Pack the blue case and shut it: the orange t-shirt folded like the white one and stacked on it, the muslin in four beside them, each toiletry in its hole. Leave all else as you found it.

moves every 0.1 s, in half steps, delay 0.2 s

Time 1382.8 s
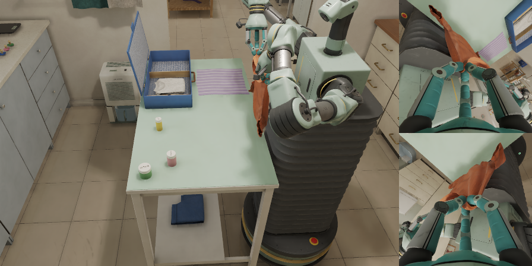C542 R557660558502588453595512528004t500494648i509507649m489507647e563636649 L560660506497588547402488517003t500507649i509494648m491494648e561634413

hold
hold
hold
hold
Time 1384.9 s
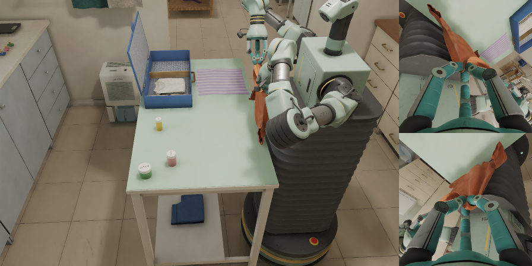C542 R559672558503588452595512528004t500494648i509507649m489507647e564642652 L562672506498588548402488517003t500507649i509494648m491494648e560642411

R451538495505500496500 L450538497495500497500
R449540494507500497500 L448540496495500497500
R448544496508500498500 L448544496492502497500
R448546496510500499500 L448546496490500496500
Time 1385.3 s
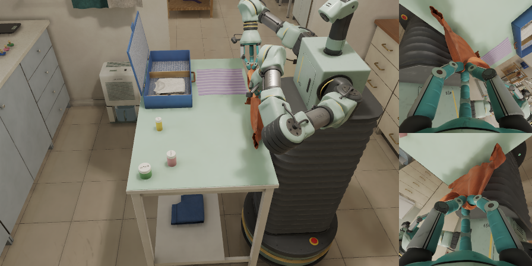C542 R553678557505589454596509528004t500494648i509507649m489507647e561646650 L555678505500589546402491517003t500507649i509494648m491494648e557648412

R447548495510500499500 L447548498490500496500
R444550496510500499500 L444550498490500496500
R442552495511500497500 L443552497490500496500
R439554495511500497500 L439554495489500498500
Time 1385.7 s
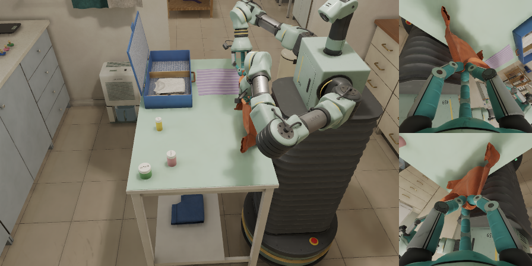C542 R544686557507591459596506529004t500494648i509507649m489507647e556650647 L546686505502591542402494518003t500507649i509494648m491493648e554653414

R438556494511500497500 L439556495488500497500
R438556494511500497500 L437558496488502497500
R437558496511498497500 L437558496489502495500
R438558494510498499500 L436558498490500496500
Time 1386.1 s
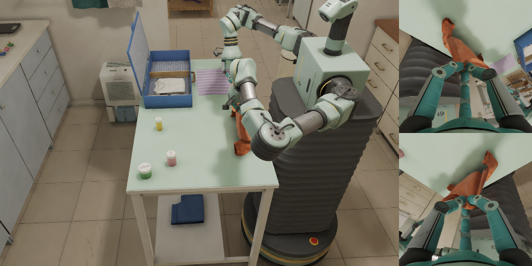C542 R534695556509593464596502529004t500494648i509507649m490507647e551655642 L536695504505593536402497519003t500507649i509494648m491493648e551659418

R437558496512500500500 L437558496489500498500
R438558494512500500500 L438556497489500498500
R438556494512500500500 L438556497489500498500
R438556494510500499500 L438556497491500499500
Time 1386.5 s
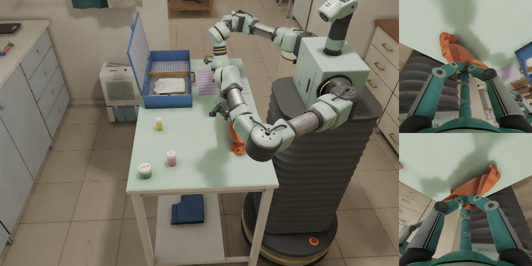C542 R523705556511595470595499530004t500494648i509507649m490507647e545660637 L525705504507595531402501520003t500507649i509494648m491493648e547664422

R438554494509500501500 L437556496490500501500
R438556494508500503500 L437556496492500502500
R437556496510500504500 L437556496492500502500
R437556496510500504500 L438556497492500502500
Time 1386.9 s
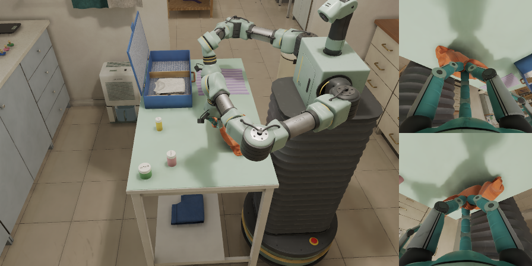C542 R512714555511596475595496530004t500494648i509507649m490507647e541665630 L515714503509596525402504520003t500507649i509494648m491493648e544670428

R438554494510500504500 L438554497491502504500
R439552495508500503500 L439552495491502504500
R442550495507498504500 L441550496492500502500
R447550495507498504500 L446550497492500502500
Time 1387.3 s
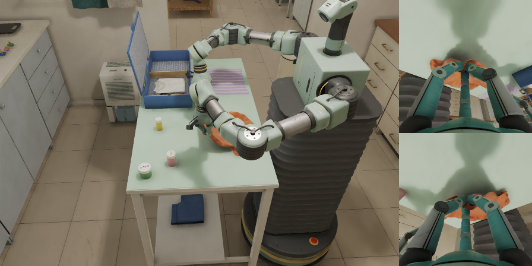C542 R501724554510597480595496530004t500494648i509507649m490507647e537670623 L504724502508598521402504520003t500507649i509494648m491493648e541675434

R450548497507498504500 L450548497493500503500
R453546496507500504500 L453546496493500503500
R457542497507500504500 L457542497493500503500
R461540495507500504500 L462540497493500503500
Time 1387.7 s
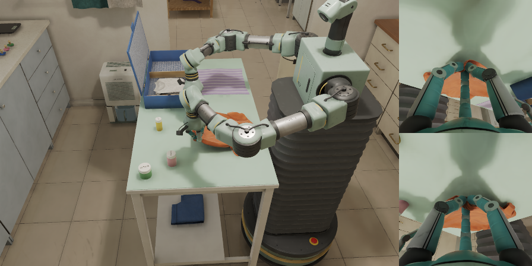C542 R492732554509598484595496531004t500494648i509507649m490507647e534675616 L494733502508598516402505520003t500507649i509494648m491493648e539679442

R467538496508500503500 L468538499493500503500
R472534496507500504500 L472536499493500503500
R478532498507500504500 L477532500492500505500
R481530500506500506500 L479528499492500505500
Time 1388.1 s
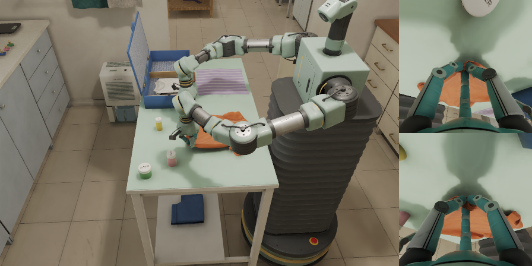C542 R485740553508599488595496531004t500494648i509507649m490507647e532679609 L487740501507599513402504520003t500507649i509494648m491493648e537683448

R484526499506500506500 L484526499494500506500
R487522499505500508500 L487524499494500506500
R492516497
L498506499
